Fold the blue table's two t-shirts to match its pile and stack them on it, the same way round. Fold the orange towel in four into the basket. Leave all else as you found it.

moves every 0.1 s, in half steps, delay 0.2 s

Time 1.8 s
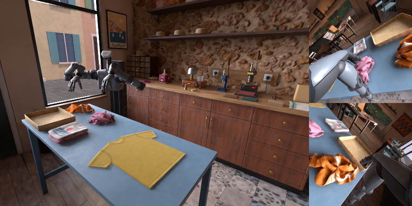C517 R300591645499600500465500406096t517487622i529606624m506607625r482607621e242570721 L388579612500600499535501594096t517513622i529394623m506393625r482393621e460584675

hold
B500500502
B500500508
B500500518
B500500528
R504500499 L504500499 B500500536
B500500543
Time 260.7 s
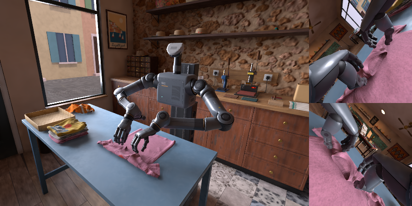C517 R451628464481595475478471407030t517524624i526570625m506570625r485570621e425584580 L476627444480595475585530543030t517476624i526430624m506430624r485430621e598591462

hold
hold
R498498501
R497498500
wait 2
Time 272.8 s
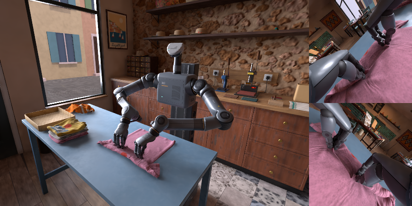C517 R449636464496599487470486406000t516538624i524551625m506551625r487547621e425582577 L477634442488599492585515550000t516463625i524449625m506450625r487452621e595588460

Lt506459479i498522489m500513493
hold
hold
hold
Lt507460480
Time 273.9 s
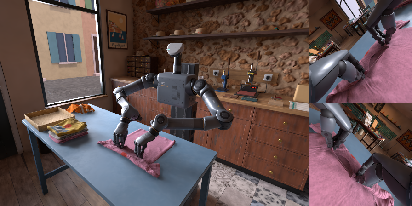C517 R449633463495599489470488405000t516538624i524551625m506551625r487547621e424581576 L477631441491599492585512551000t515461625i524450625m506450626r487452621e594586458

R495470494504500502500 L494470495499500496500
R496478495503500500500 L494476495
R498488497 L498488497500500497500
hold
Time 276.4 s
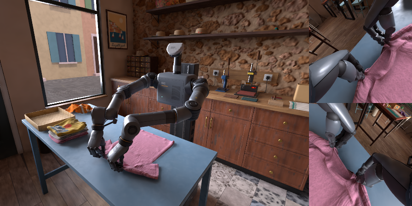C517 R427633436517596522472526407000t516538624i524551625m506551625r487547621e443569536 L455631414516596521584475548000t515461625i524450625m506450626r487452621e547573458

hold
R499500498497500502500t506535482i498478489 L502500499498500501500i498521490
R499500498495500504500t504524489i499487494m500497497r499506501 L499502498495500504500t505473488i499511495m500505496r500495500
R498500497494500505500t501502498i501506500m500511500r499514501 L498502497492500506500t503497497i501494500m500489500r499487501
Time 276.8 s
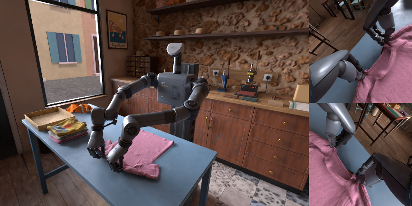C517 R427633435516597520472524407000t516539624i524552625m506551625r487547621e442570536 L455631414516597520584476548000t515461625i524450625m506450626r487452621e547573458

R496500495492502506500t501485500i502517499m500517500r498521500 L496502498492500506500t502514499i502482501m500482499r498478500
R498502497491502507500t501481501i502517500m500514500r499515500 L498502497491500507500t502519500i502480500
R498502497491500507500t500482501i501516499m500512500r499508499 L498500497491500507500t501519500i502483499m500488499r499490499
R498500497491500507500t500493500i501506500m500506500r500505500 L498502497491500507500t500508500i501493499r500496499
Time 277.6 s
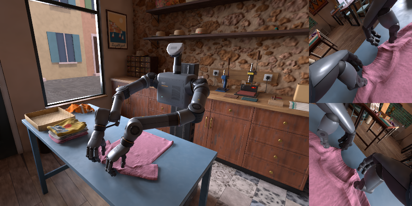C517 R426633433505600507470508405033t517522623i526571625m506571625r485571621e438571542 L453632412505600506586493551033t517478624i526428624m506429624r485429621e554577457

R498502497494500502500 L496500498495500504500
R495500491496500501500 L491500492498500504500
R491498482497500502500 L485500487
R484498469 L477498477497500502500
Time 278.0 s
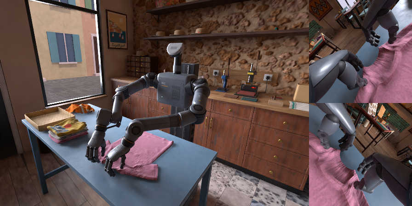C517 R425634432503600503469504405033t517522623i526571625m506571625r485571621e437573543 L451632411502600503586497551033t517478624i526428624m506429624r485429621e555578457

R478500462497500502500 L468496469495500504500
R476496463494500505500 L470496468494500505500
R477488470492500506500 L475488471492500506500
R481472485492500506500 L487472480492500506500
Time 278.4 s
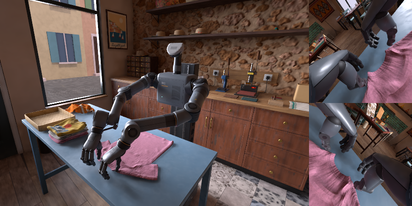C517 R420633424501600500470501405033t517522623i526571625m506571625r485571621e445571535 L445632405500600500586500551033t517478624i526429624m506429624r485429621e546576460

R488460497494500505500 L499458488494500505500
R492462503495500504500 L505462494e517482487
R495470506497500502500 L509472495497500502500
R489476516498494501500 L522478498498504501500
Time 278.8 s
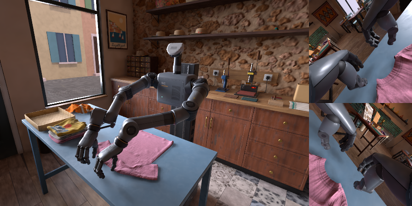C517 R417626422497600496470495405033t517522623i526571625m506571625r485571621e444569535 L444625401496600496586505551033t517478624i526429624m506429624r485429621e546573459

R482476529500488500500 L541480504502510499500
R473468546502480499500e453480547 L565472508502516499500
R467458561504474499500 L583466512502522499500
R464454568504470499500 L591464516502524496500
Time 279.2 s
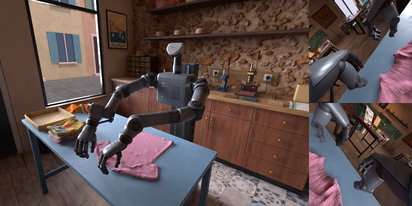C517 R412619430497600496481495402033t517522623i526571625m506571625r485571621e436567543 L455619402496600495590506543033t517478624i526429624m506429624r485429621e558572454

R466458567503468498500 L590466519502524496500
R468466563503468498500 L591468523503526498500
R471474560503470498500 L589472527505526496500
R474482558503470498500 L589474533505526496500
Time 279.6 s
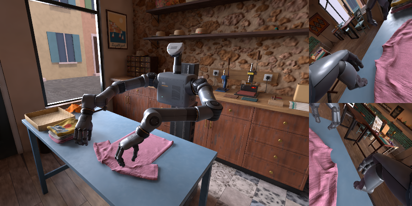C517 R405611444499600498504498400033t517522623i526571625m506571625r485571621e427563554 L475611407497600497597504525033t517478624i526429624m506429624r485429621e579570451

R477488556503468500500 L589476537503528498500
R480492553501468502500 L587480541503530498500
R483492553500470500500 L586484545503532498500e578472518
R483496553502470499500e490492523 L584486549502532499500e576466522
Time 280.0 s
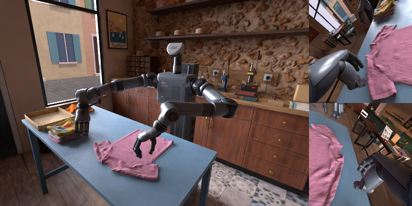C517 R400609456499600499527499404033t517522623i526571625m506571625r485571621e424562562 L494607415498600498600502504033t517478624i526429624m506429624r485429621e598565453

R484496551502470499500 L582486553502532499500
R487494548500470500500 L581488556502532499500
R488496547500468500500 L581490556502532499500
R492498545500468500500 L579492560502532499500
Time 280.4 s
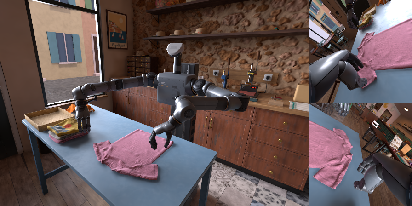C517 R397608468500600499549499413033t517522623i526571625m506571625r485571621e422561567 L512604427498600498598501480033t517478624i526429624m506429624r485429621e614558459

R493500543501470502500 L574494559503530498500
R494500535501476502500 L558496551503524498500
R497498522500484500500 L539498538502518499500
R500500510502492499500 L520500520
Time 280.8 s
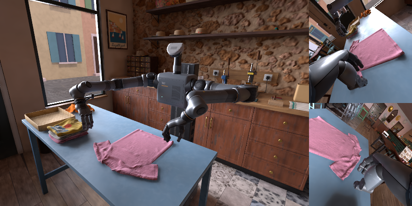C517 R396607475499600499565499424033t517522623i526571625m506571625r485571621e421561569 L525603437499600498593500463033t517478624i526429624m506429624r485429621e625547467

hold
L502500499
R500500500
L498500504
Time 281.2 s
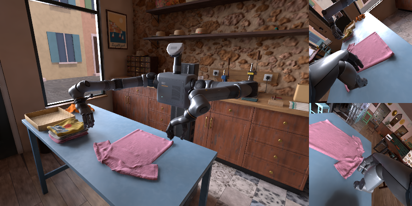C517 R396607477500600499567500426033t517522623i526571625m506571625r485571621e421561569 L528603440499600499591500459033t517478624i526429624m506429624r485429621e627544469

R504502499500498500500 L489500519500502500500
R509504495 L475500537500504500500
R513508490500496500500 L460502556500506500500e487512487
R517512489500494500500 L448504573500508500500
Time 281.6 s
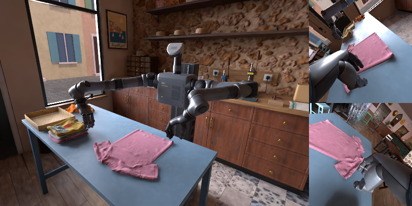C517 R397608476500600499568500427033t517522623i526571625m506571625r485571621e421561568 L525603444499600499591500458033t517478624i526429624m506429624r485429621e626545468

R519514488500492500500 L443508580500508500500
R519514488500492500500 L444510581501508502500
R519514488498492501500 L444510581501508502500
R520516490498492501500 L443512580500508500500
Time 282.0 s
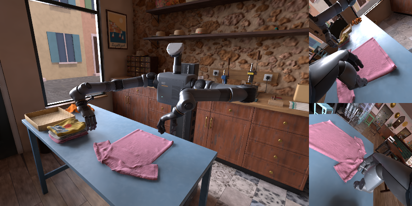C517 R401611473500600499572499431033t517522623i526571625m506571625r485571621e422563566 L512605463499600499588500452033t517478624i526429624m506429624r485429621e621553463

R518518491500492500500 L443512580498510501500
R514520492500492500500 L443514580500510503500e441542473
R514520492500492500500 L442516578501508502500
R515522493500492500500 L442514578500506500500
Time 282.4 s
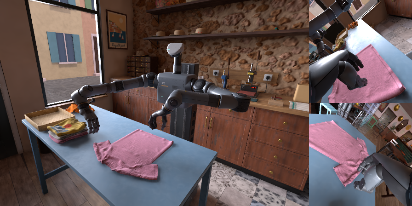C517 R405615471500600499576499435033t517522623i526571625m506571625r485571621e423565564 L501608478499600499584500446033t517478624i526429624m506429624r485429621e609563457

R512524496500492500500e504500489 L442514578500504500500
R508524497500492500500e506502488 L442514578501504502500
R506522498500494500500 L442516578
R506524498 L443518580500502503500
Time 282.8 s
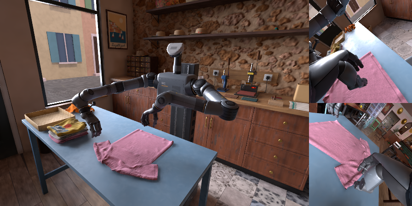C517 R407620470500600499580500440033t517522623i526571625m506571625r485571621e424566561 L488611496500600499582500443033t517478624i526429624m506429624r485429621e591573453

R504526499500498500500 L443522577498502501500
R506526501 L444528574
R503526500500498500500 L448544563501502502500
R503524500500496500500 L456560547
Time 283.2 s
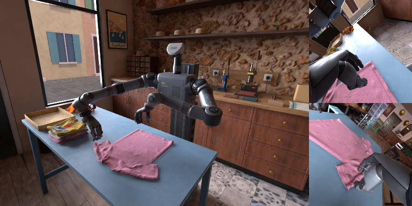C517 R408626470500600499581499442033t517522623i526571625m506571625r485571621e425569560 L473618515500600498581499442033t517478624i526429624m506429624r485429621e571581454

R503520500 L472560526
R502514499 L489550509
L498528501
L502510499
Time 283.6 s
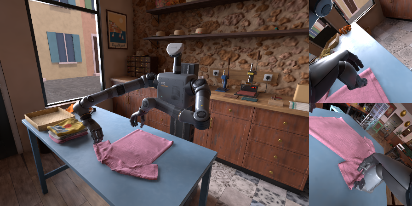C517 R408630470500600499582499443033t517522623i526571625m506571625r485571621e427571559 L468629520499600499581500441033t517478624i526429624m506429624r485429621e564588459

R501500502
hold
hold
R500512500 L497510500
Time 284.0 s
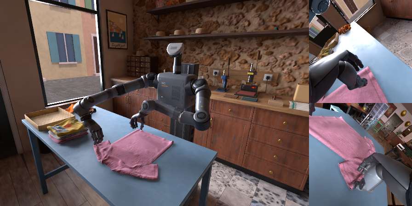C517 R409630470500600499582499443033t517522623i526571625m506571625r485571621e427571559 L468630519499600499581500441033t517478624i526429624m506429624r485429621e565589459

R499526498 L495522496
R499532498 L492528496
R500530500 L494526495
R500518500 L496514498
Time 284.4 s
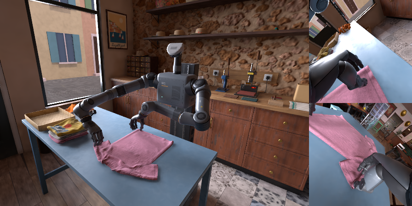C517 R409636470500600499582499443033t517522623i526571625m506571625r485571621e428572557 L467635519499600499581500441033t517478624i526429624m506429624r485429621e565591460

hold
L501502502
L500502500t500499500
hold
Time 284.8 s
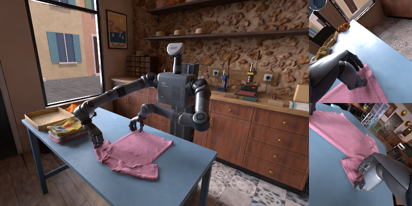C517 R409637470500600499582500443033t517522623i526571625m506571625r485571621e428573557 L467636519499600499581500441033t517478624i526429624m506429624r485429621e564591460

Rt500501500
R500504500
R500506500
hold
Rt499500501
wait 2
R502506499t500504500i500497500m500497500r500497500 L502502499t500497500i500502500m500502500r500503500
R503506498t500507500i500495500m500495500r500494500 L503502498t500495500i500504500m500505500r500505500
R505506496m500495500 L504502495
R506506495t500507499i500495500m500495500r501494500 L504502495t501495500i500504500m500505500r500505500
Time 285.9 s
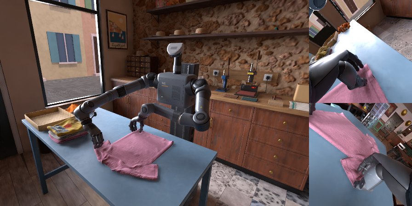C517 R409637470499600499582500443028t516524624i525569625m506569625r486568621e428573557 L467636519499600499581500441029t516476624i526430624m506431624r485431621e565591460

R506506495t501507499i500495500m500495500r501494500 L504502495t500496500i500504500m500505500r500505500
R508506497i500495500m500495500r501494500 L505502494t500496500i500504500m500505500r500505500
R508504497t500505500i500495500m500495500r501494500 L505502494t500496500i500504500m500505500r500505500
R505504496t500504500i500495500m500495500r501494500 L505502496t500496500i500504500m500505500r500505500
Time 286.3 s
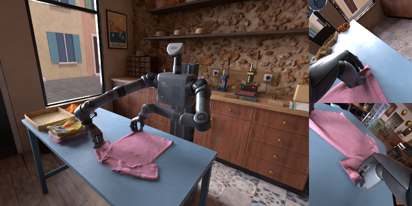C517 R410637469500600499582500443017t516530624i525563625m506563625r486562621e429574556 L468636518499600499581500441019t517471624i525435624m506436624r486436621e566591460

R506504495t500504500i499495500m500495500r501494500 L505502496t500496500i500504500m500505500r500505500
R506504495t500505500i499494500m500494500r501494499 L504502495t500496500i500504500m500505500r500505500
R508504497t500505500i499494500m500494500r501494499 L504502495t500496500i500504500m500505500r500505500
R508504497t500505500i499494500m500494500r501494500 L504504495t500496500i500505500m500505500r500505500
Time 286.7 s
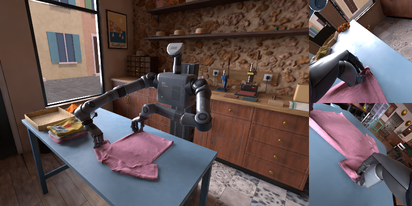C517 R411637468500600499582500443007t516535624i524558625m506557625r487555621e429574556 L469636517499600499581500441009t517466623i525439624m506442625r486442621e567591460

Rt501506499i499493499m500494499 L505504496t500495500i500505500m500505500r500505500
Rt501504499m500496499 Lt500495500i500505500m500506500r500505500
Rt502517494i499490496m500495497 L500504497t500495500i499505500m500506500r500505500
Rt504529488i499484493m500491495 Lt501493499i499506499m500504499
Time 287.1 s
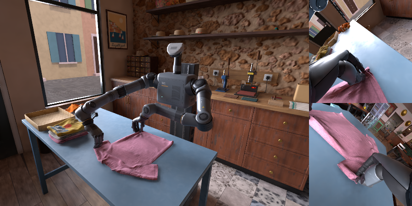C517 R412637468500600499582500443000t516536625i524552625m506552626r487548621e429574556 L470635517499600499581501441000t516463624i524444625m506447625r487449621e568591459

Rt506538481i498479489m500488493 Lt501497499i499507499m500501499
Rm500488494 Lt501489497i499506498m500505498
Lt503476491i499513495m500509496
Lt505464483i498519490m500512494
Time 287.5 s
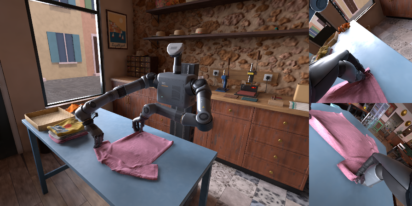C517 R412637468500600499582500443000t516537624i524552625m506552625r487548621e429574556 L470635517499600499581501441000t516463625i524447626m506448626r487452621e568591459

Lt506459480i498521490m500514493
Li498521489
hold
R499502498
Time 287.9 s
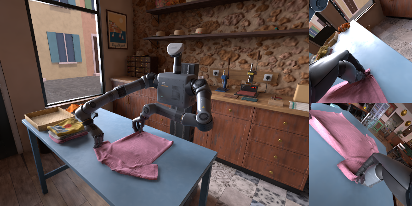C517 R412637468500600499582500443000t516538624i524552625m506552625r487548621e429574556 L470635517499600499581501441000t516462625i524447626m506448626r487452621e568591459

R500492497501500502500 L500500497
R503480498 L502492496501502502500
R506462495502500503500e491476507 L505484496504502505500
R511448494504500505500 L508476497505500506500
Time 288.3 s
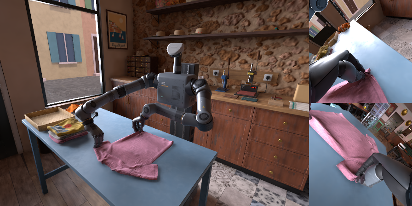C517 R412635468499600500582501443000t516538624i524552625m506552625r487548621e428573557 L470635516498600499581501441000t516461624i524447626m506448627r487452621e569590459

R517444492505500506500 L509476495505500506500
R521448488505500506500 L509480495506500508500
R525454483506500508500 L508484494506500508500
R530458480507500509500 L508486494506500508500
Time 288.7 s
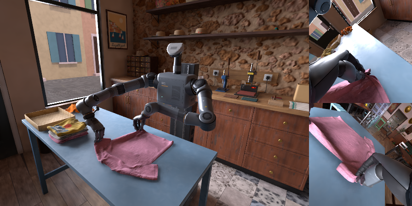C517 R415624466495600503582506443000t516538624i524552625m506552625r487548621e426567557 L472630515493600503580508441000t516461624i524447626m506448627r487452621e574589458

R536464477507500509500 L509488493506500508500
R539468475506500508500 L511492494506500508500
R532476480505500506500 L508496494504500505500
R523484484504500505500 L505498496502500503500
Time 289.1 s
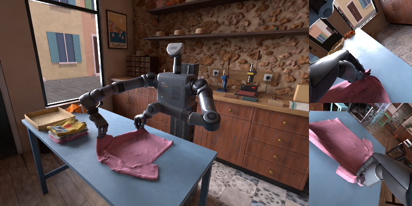C517 R422615461488599508581514443000t516538624i524552625m506552625r487548621e428563553 L473627514487599508580515441000t516461624i524446626m506448627r487452621e579589458

R511492491
L500500500501500502500
hold
hold
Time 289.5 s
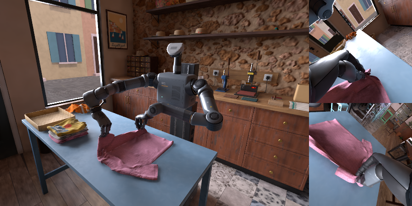C517 R425613459486599510581517444000t516538624i524552625m506552625r487548621e429562551 L474627513485598509579517442000t516461624i524446626m506448627r487452621e581589458

hold
hold
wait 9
R512496493500500503500 L503500500501500502500
R523494484502500506500 L504500499502500503500
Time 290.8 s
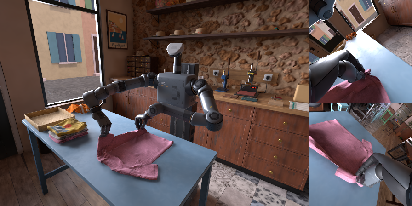C517 R425613459486599509581517443000t516538624i524552625m506552625r487548621e429562551 L474627513485598509579518442000t516461624i524446626m506448627r487452621e581589458

R539494475506500508500 L508500494504500505500
R548496468507498509500e523484462 L509500493505500506500
R551500465507500509500 L509502493506500508500
R551502465506500508500 L511502494506500508500
